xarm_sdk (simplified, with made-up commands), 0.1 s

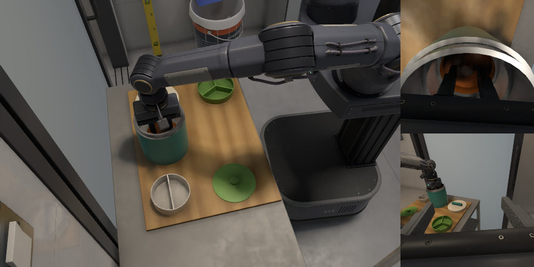R 292 -272 1121, 85 52 -11, 52 -85 0, 110. L 625 220 869, 0 0 -100, 99 14 0, 32. Base. Camera 531 801 1685, -1 -56 -83, -99 10 -6
right.set_servo_cartesian([291.9, -272.4, 1121.4, 178.8, -83.6, 32.8])
right.set_gripper_position(850)
left.set_servo_cartesian([624.9, 220.4, 868.5, -179.9, 0.0, 97.8])
left.set_gripper_position(248)
base.move(0.0, 0.0, 0.0)

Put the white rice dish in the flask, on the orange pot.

right.set_servo_cartesian([291.9, -272.3, 1121.4, 178.5, -83.7, 33.2])
left.set_servo_cartesian([625.0, 223.8, 906.4, -180.0, 0.1, 97.8])
